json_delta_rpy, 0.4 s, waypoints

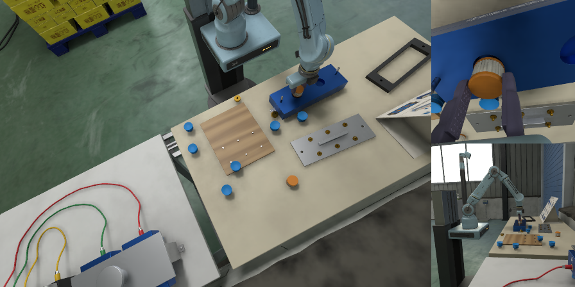R 518 95 89, 0 1 -100, 1 100 1, 36. Base. Camera 899 -348 837, -40 3 -92, 42 90 -15

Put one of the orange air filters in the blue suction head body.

{"arm": {"position": {"x": 0.3, "y": -1.5, "z": -18.7}, "rotation": {"roll": -0.4, "pitch": 0.2, "yaw": 0.3}, "grip": 0.00}, "base": {"forward": 0.2, "left": 0.1, "turn_left": 0.0}}
